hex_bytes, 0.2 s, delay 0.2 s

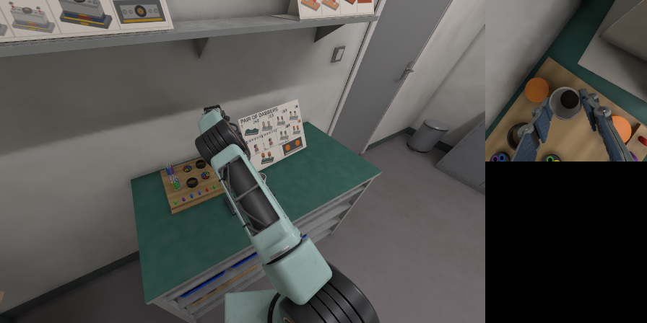R -102 633 758, 6 94 34, 98 1 -19, 47. Base. Camera 737, 0 69 72, 100 0 0

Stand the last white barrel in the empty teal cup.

79986B6EA882801697B41800800800
